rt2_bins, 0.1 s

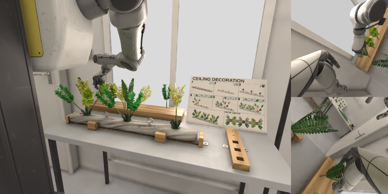R 763 119 125, 27 -5 -96, 20 98 0, 38, tips 12 13 134, 16 86 135, 7 47 80, -11 44 71. L 709 286 317, 16 24 -96, -83 55 0, 38, tips 12 -13 134, 16 -88 135, 7 -47 81, -11 -43 71. Base. Camera -355 -355 397, 95 14 -27, 14 -99 0

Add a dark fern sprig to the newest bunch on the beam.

0 128 128 128 128 128 128 204 128 130 128 128 126 128 128 128 126 128 128 127 117 140 125 128 128 132 161 128 128 128 128 128 128 128 128 128 128 128 128 128 128 128
